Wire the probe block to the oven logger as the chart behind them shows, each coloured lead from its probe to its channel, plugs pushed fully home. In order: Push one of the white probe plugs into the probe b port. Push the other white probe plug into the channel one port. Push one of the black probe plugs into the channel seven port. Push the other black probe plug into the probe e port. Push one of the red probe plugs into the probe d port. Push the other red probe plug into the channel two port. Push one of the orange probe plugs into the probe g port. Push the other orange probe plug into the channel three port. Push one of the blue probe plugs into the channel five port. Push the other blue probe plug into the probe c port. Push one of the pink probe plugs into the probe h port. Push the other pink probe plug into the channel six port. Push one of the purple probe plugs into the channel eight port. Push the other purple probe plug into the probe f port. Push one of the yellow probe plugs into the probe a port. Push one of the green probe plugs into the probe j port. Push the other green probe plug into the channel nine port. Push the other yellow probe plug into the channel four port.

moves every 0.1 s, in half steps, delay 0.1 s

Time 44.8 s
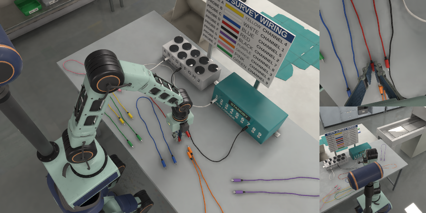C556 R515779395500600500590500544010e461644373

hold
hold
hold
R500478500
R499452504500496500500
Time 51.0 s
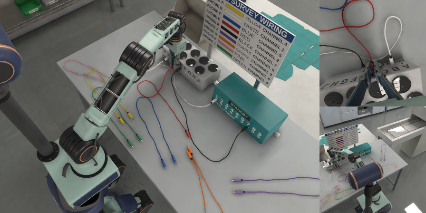C556 R513771493499600500437500577013e477678416

hold
hold
R498492499
R490472492501500498500
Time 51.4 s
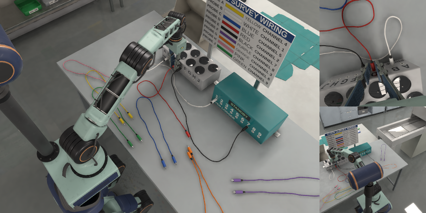C556 R513770493499600500437500577019e477678416

R478456477501502498500
R465454449500510500503
R467468424500524500506
R491484405500542500500
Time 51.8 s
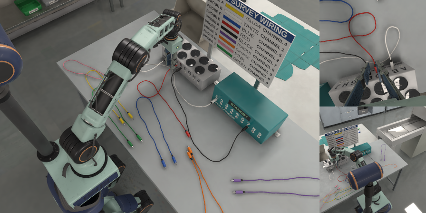C556 R506762482501600501444500583025e471663406

R514494398499556502500
R526500397499562504503
R528502396500562502506
R528502394500562500500
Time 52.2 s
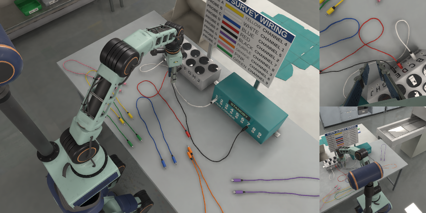C556 R511761459500600501485499599031e466653393

R526500397498562500500
R527500399499562502503
R526502397498562500506
R526502397498562500500
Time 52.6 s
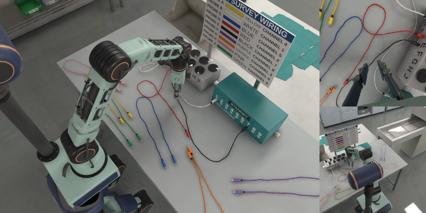C556 R517762436501600501533499594037e462647384

R527500399500560500503
R528500396500560500500
R526502397498560500500
R525502401498560500503
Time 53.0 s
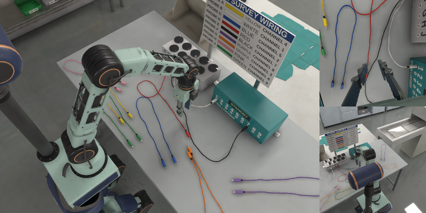C556 R523762414500600501573499569040e459644377

R524508412498554500500
R514520441500536500500e513502485
R507526471500516500500
R503516489498506500500
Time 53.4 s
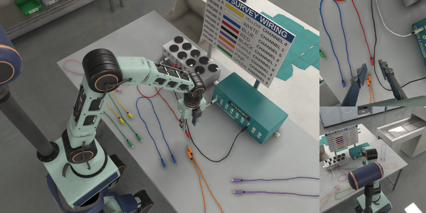C556 R527765400500600501589499545043e460644373

hold
hold
R500500500
R500508500500500500481
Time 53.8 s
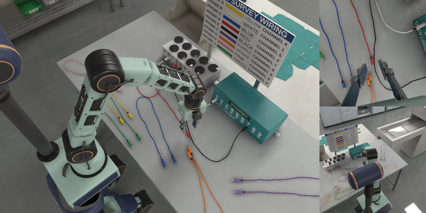C556 R527766400500600500590500544043e461644374

R498524499
R496536499500500500476
R496540499
R498538500
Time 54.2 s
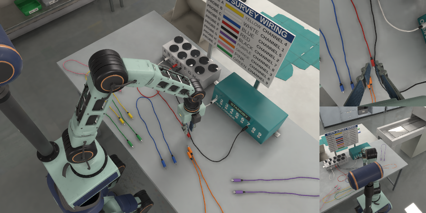C556 R526773399500600500590500544017e464646375

R500534500
R500526500
R500512500
hold
